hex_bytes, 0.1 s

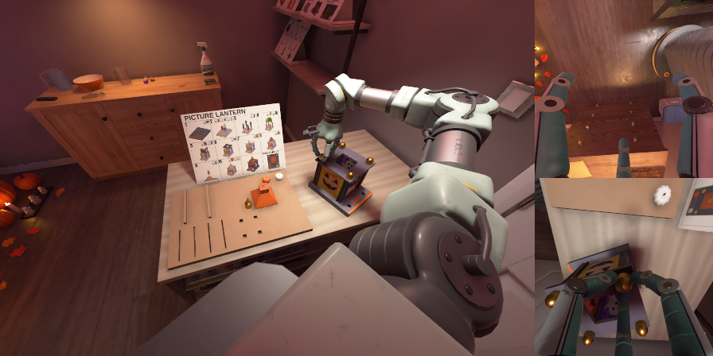R 213 468 574, 1 100 0, 15 0 99, 23, tips 0 -20 147, 17 10 147, -17 9 148. L -567 374 -187, 0 100 0, 76 0 65, 142, tips 0 82 147, 71 -41 147, -71 -41 147. Base. Head -40 46. Camera 651, 0 72 70, 100 0 0

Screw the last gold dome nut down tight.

800800800800800800F5A8008437DE7BB7CD7D184F7D57D1800800800800800800000800800800800800800800800800800800800800800
